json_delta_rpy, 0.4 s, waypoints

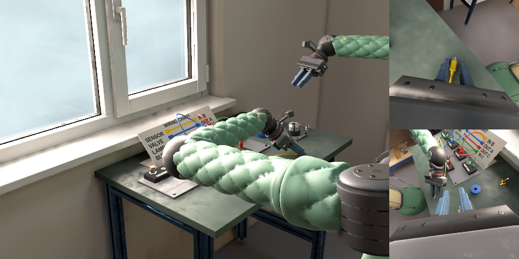R 835 -442 236, 8 76 -65, 100 -10 0, 24. L 702 -332 16, -45 -62 -64, -81 59 0, 24. Camera -236 844 666, 76 -55 -35, -59 -80 -2

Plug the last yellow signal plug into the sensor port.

{"right": {"position": {"x": 0.2, "y": 0.0, "z": -0.1}}, "left": {"position": {"x": 0.6, "y": 0.5, "z": 0.2}, "rotation": {"roll": 0.1, "pitch": 0.0, "yaw": 0.0}, "grip": 0.00}}
